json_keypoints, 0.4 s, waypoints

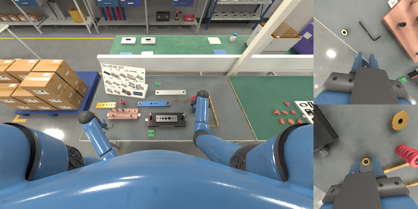R 522 -323 21, 0 0 -100, 97 -25 0, 38. L 317 381 98, 0 0 -100, 57 -82 0, 23. Base. Head 0 60. Camera 97 0 848, 50 0 -87, 0 -100 0
{"right": {"points": [521.7, -323.1, 140.7, 493.9, -315.9, 20.6, 549.9, -330.6, 20.7]}, "left": {"points": [317.4, 381.6, 218.5, 329.3, 363.7, 98.5, 304.7, 399.1, 98.5]}, "base": [0.0, 0.0, 0.000], "head": [0.002, 1.048]}

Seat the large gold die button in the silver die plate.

{"right": {"points": [521.7, -322.8, 139.7, 512.1, -320.9, 19.7, 531.5, -325.7, 19.7]}, "left": {"points": [316.4, 382.0, 218.6, 329.2, 363.6, 98.7, 304.6, 399.1, 98.4]}, "base": [0.0, 0.1, 0.000], "head": [0.011, 1.047]}
